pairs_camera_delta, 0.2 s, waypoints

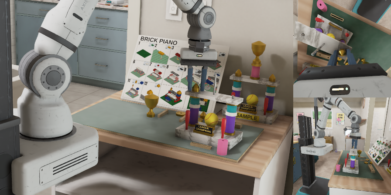R 158 -34 1561, -4 96 29, -100 -4 -2, 29. Base. Camera 568, 5 -96 -28

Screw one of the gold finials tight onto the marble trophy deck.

position x=+0 y=+0 z=+0 rotation rx=-0.3 ry=+12.4 rz=+4.0 grip=-16 | base forward=+0 left=+0 turn_left=+0.0
